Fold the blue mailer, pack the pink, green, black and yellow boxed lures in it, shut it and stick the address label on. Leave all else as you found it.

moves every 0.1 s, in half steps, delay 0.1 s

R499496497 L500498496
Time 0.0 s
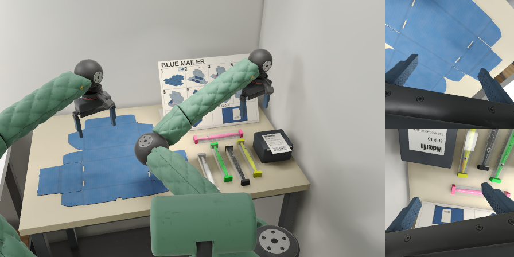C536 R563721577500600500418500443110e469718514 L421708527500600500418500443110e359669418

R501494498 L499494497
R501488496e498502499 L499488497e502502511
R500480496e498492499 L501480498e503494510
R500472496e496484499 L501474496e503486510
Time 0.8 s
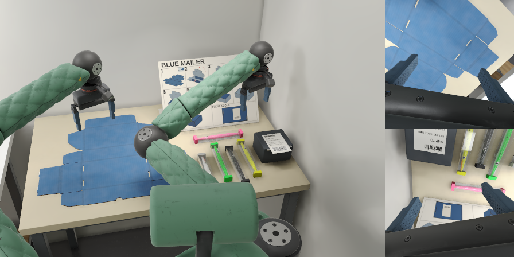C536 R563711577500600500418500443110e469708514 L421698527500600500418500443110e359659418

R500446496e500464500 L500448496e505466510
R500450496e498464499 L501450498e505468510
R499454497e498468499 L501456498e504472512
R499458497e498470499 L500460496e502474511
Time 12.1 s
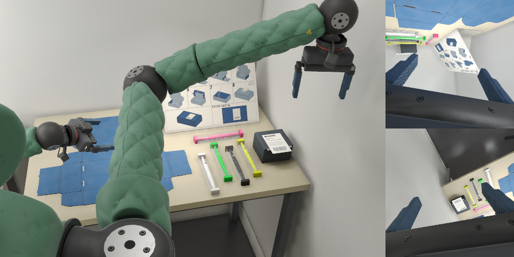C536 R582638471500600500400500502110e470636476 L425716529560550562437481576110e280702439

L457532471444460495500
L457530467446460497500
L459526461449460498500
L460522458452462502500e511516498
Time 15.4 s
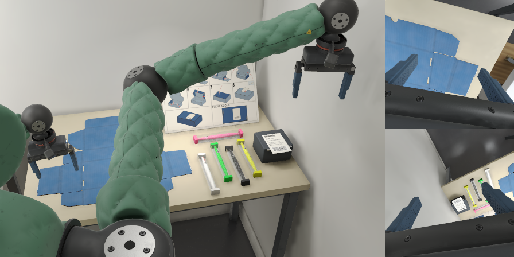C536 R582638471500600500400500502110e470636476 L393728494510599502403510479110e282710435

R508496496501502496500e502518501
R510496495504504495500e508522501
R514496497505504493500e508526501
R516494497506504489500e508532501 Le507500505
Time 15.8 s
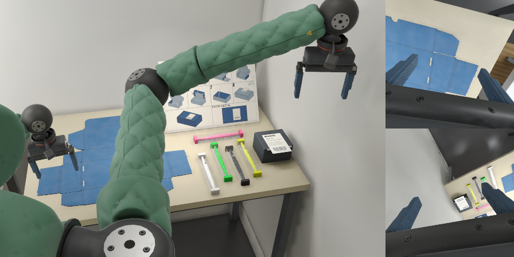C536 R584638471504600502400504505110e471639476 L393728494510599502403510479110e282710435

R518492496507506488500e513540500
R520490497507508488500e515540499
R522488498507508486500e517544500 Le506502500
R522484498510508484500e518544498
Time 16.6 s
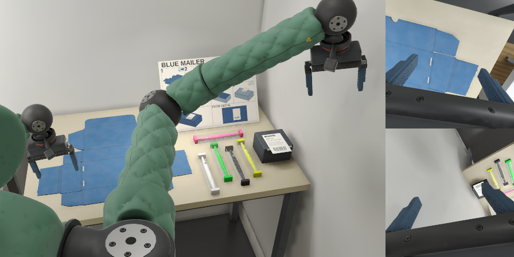C536 R593633472529595514405527518110e481657476 L393728494510599502403510479110e282710435

R518474509513506477500e523568489 L499498497
R515470512514504473500e524574486
R508468518514500473500e528574482
R502466522517498472500e529578479
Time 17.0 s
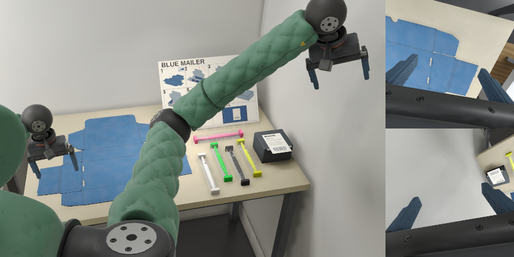C536 R596627476547586521413542524110e488671473 L393728494510599502403510479110e282710435

R494466528517496472500e528578476
R485464535517494470500e527582472
R475466540515492471500e529584468
R464470546515488471500e533584463
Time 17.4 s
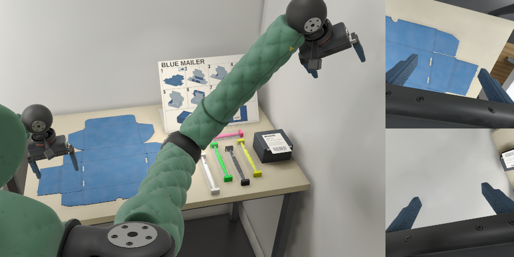C536 R593620484563571533422557526110e495687467 L393728494510599502403510479110e282710435

R453476553515482471500e532586459
R441484557514478473500e532586454
R429492561513476477500e533582450
R416502567512472479500e535580447
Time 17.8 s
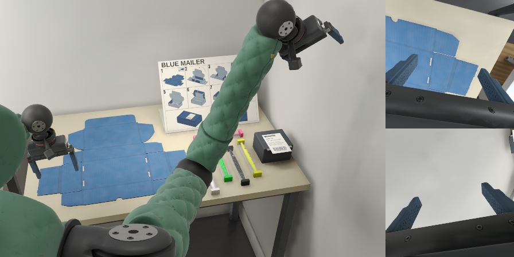C536 R580617497569553549431569522110e504704458 L393728494510599502403510479110e282710435

R402512570511466481500e541580441
R396518575509462486500e556568440
R412514566507462494500e571540447
R433508554506466502500e582516456
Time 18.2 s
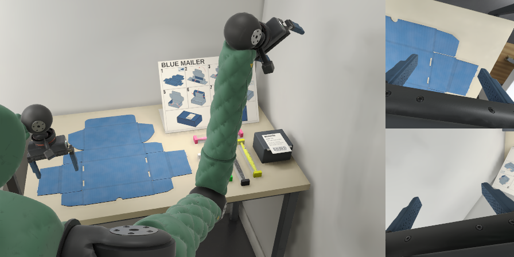C536 R560620512560543568435576509110e516717446 L392728494510599502403510479110e282710435

R453502540502470507500e588496464
R463502531498472510500e586486468
R468506524496474511500e582482468
R467514520493476512500e583478466
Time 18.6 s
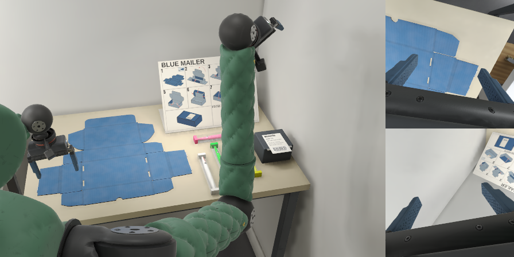C536 R551622520542546578430571495110e536715438 L393728494510599502403510479110e282710434

R464522517490478516500e579476465
R449536517486480520500e573474465
R419558523481484527500e560476471
R391578530480490531500e539482482
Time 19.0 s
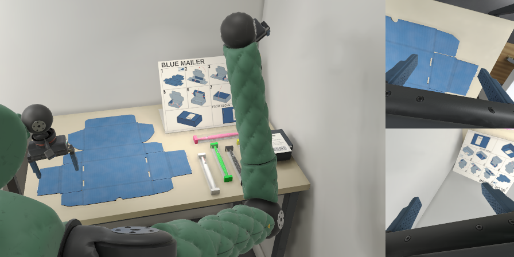C536 R538632525523559577422559478110e552709431 L393728494510599502403510479110e282710434

R378588532480496531500e517488494
R380592526479500528500e510490497
R388598514477504528500e510492497
R399604503473506526500e510492497
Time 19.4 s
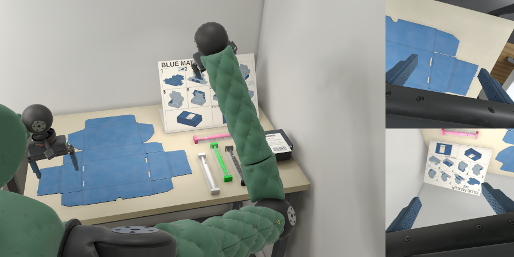C536 R513653531509575566412537470110e556707428 L393728494510599502403510479110e282710435

R410604495472508524500e509492499
R419604489471512521500e509490499
R425608483470512519500e509490499
R435604480471508515500e511488498
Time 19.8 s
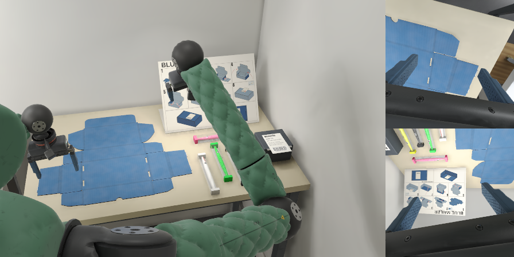C536 R495678529501588548405516472110e560705427 L393728494510599502403510479110e282710435

R446604480470504512500e513486499
R459596479471500509500e513482500
R470588478472500507500e513482500
R477582475474500507500e511484500
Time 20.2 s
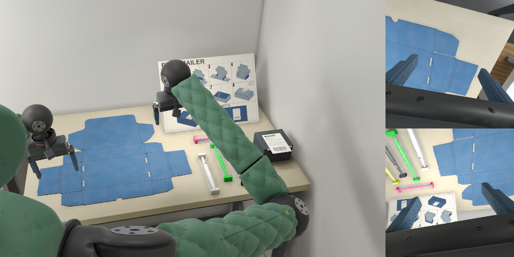C536 R486700525496596528404504472110e564701425 L393728494510599502403510479110e282710435

R482576474476502506500e509488499
R486566474479502505500e506488502
R490560475479504505500e506490502
R494554475482504504500e504492501
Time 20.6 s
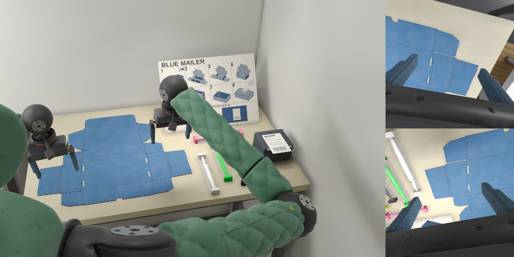C536 R483716520492599511404495474110e567698424 L393728494510599502403510479110e282710435

R496546477484504503500e502494501
R497538480486504503500e501494503
R498530482489504502500e499498504
R499522485491502501500e496500505
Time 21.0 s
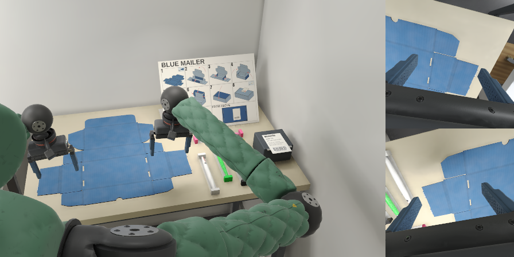C536 R483726516490600501403491477110e570697422 L393728494510599502403510479110e282710435

R500514489e496500505
R498506493497502501500e493502506
R498500495e493502508
hold
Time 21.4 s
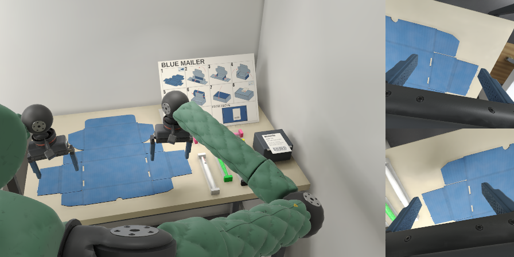C536 R483728514490599498403489479110e570696422 L393728494510599502403510479110e282710435

hold
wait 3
R499494497
R497494497
hold
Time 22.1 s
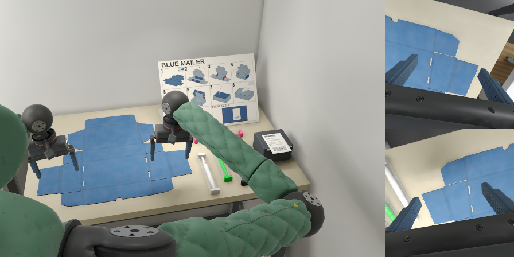C536 R483728514489599498403489479110e570696422 L393728494510599502403510479110e282710435

hold
R499520497500500500460 L499520497500500500460e495490502
R497542497500500500460 L499544497500500500460e487482501
R497552497500500500460 L498554499500500500460e491494497
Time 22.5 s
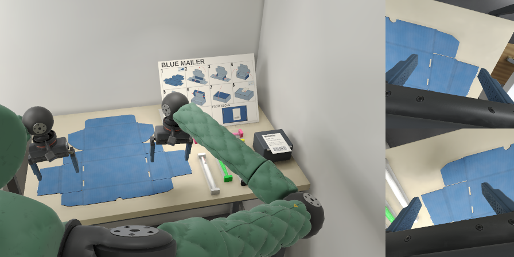C536 R482732514489599498403489479091e570697421 L393733494510600502403510479097e280708434

R497554497500500500460 L500552500501500498460
R499554497501500498470 L498552499501500498464
R497552497 L499554497
R496550499 L499554497
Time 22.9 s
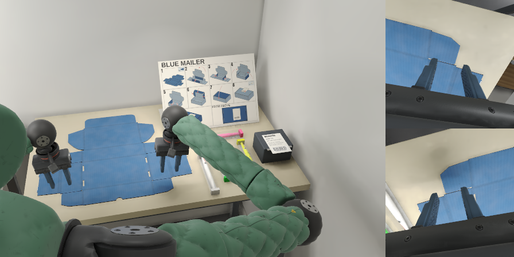C536 R482745514490599498403490479040e569702419 L393745494510599502403511479040e279711431

R498548499 L498550499
R499546497 L499544497
R497540497 L499538497
R499530497 L501532498
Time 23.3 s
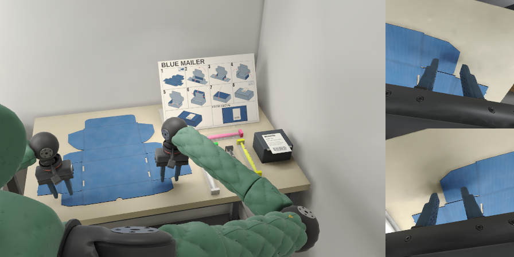C536 R482755514490599498403490479040e568706417 L393755494510599502403511478040e280715429

R499524497 L501528498
R499514497 L499514497
hold
L498506499
